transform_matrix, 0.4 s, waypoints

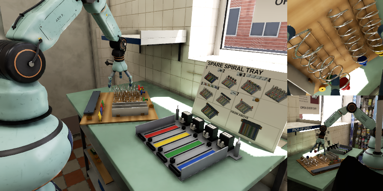R 497 344 130, 10 18 -98, 99 3 11, 135, tips 0 -77 146, 71 41 147, -58 34 146. Base. Camera 8 -653 451, 52 78 -35, 83 -56 0
matrix: -0.051 0.993 0.104 0.497 0.982 0.031 0.184 0.344 0.179 0.112 -0.977 0.130; gripper: 0.135; thumb: 0.000 -0.077 0.146; index: 0.071 0.041 0.147; middle: -0.058 0.034 0.146
base: 0.000 0.000 0.000

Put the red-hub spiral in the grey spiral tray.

matrix: -0.194 0.978 0.078 0.475 0.951 0.168 0.261 0.193 0.242 0.124 -0.962 0.145; gripper: 0.120; thumb: 0.000 -0.070 0.148; index: 0.070 0.041 0.147; middle: -0.051 0.026 0.147
